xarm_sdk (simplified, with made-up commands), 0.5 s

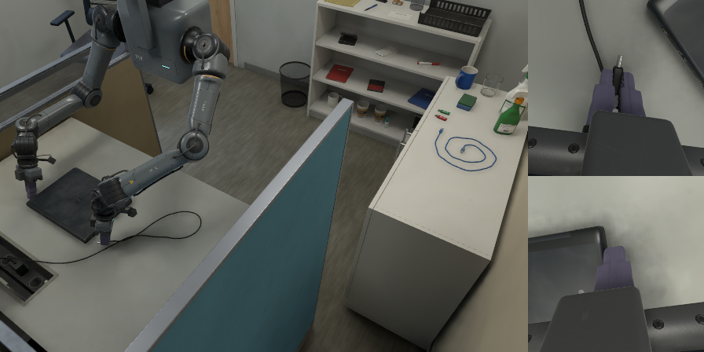R 612 -276 772, 41 12 -91, 2 -99 -13, 0. L 614 145 782, 23 -14 -96, -77 -63 -10, 9. Base. Camera 1024 1071 1953, -59 -37 -71, -53 85 -1
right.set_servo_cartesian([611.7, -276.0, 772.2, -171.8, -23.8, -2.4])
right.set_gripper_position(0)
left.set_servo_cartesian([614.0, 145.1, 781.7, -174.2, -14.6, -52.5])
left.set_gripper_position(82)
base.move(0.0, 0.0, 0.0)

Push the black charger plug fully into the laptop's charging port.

right.set_servo_cartesian([611.4, -274.8, 771.8, -171.7, -23.8, -2.5])
right.set_gripper_position(4)
left.set_servo_cartesian([616.0, 139.2, 778.3, -174.2, -13.8, -64.2])
left.set_gripper_position(1)
base.move(-0.1, 0.0, 0.0)
